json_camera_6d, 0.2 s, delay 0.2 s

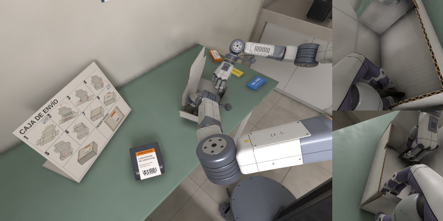R 299 -124 1061, -7 70 72, -57 56 -60, 26, tips 15 26 124, 24 68 125, 6 66 125, -10 40 65, -22 39 59. L 147 5 975, -22 61 76, -12 76 -65, 0, tips 14 -36 123, 22 -48 123, 5 -48 123, -10 -44 54, -22 -42 50. Base. Camera 764, 0 -66 -75
{"right": {"position": [0.299, -0.124, 1.061], "rotation": [0.816, 0.453, -0.358, -0.573, 0.558, -0.601], "gripper": 0.026, "thumb": [0.015, 0.026, 0.124], "index": [0.024, 0.068, 0.125], "middle": [0.006, 0.066, 0.125], "ring": [-0.010, 0.040, 0.065], "little": [-0.022, 0.039, 0.059]}, "left": {"position": [0.147, 0.005, 0.975], "rotation": [0.968, 0.231, 0.097, -0.116, 0.755, -0.645], "gripper": 0.000, "thumb": [0.014, -0.036, 0.123], "index": [0.022, -0.048, 0.123], "middle": [0.005, -0.048, 0.123], "ring": [-0.010, -0.044, 0.054], "little": [-0.022, -0.042, 0.050]}, "base": [0.000, 0.000, 0.000]}

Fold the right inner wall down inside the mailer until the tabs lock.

{"right": {"position": [0.302, -0.120, 1.084], "rotation": [0.807, 0.464, -0.367, -0.591, 0.657, -0.469], "gripper": 0.026, "thumb": [0.015, 0.026, 0.124], "index": [0.024, 0.067, 0.126], "middle": [0.006, 0.067, 0.126], "ring": [-0.010, 0.039, 0.067], "little": [-0.021, 0.039, 0.059]}, "left": {"position": [0.142, 0.017, 0.981], "rotation": [0.974, 0.212, 0.081, -0.107, 0.743, -0.661], "gripper": 0.000, "thumb": [0.019, -0.071, 0.106], "index": [0.019, -0.036, 0.117], "middle": [0.005, -0.033, 0.114], "ring": [-0.010, -0.044, 0.055], "little": [-0.022, -0.042, 0.051]}, "base": [0.000, 0.000, 0.000]}
